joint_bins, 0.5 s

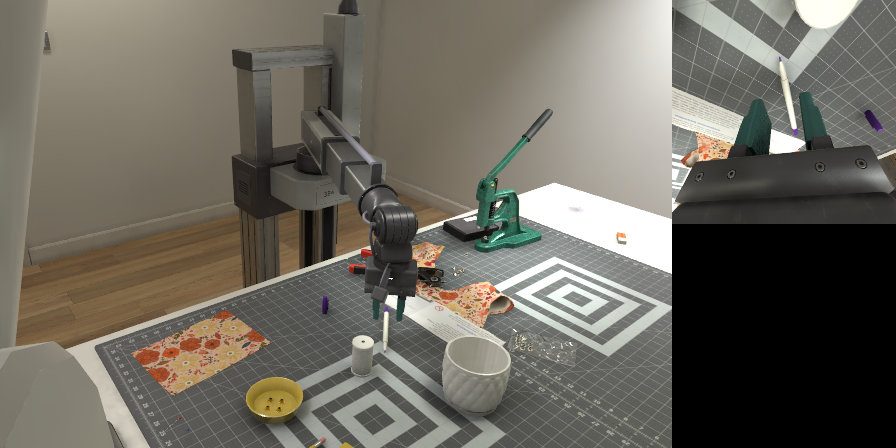R joints 25 139 139 0 -90 -160, 662 -289 88, 0 0 -100, -70 -71 0, 34. Torso joints 561. Base. Camera 1274 -920 663, -71 57 -41, 62 78 3

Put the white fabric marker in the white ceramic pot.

128 128 128 128 128 128 91 88 128 128 128
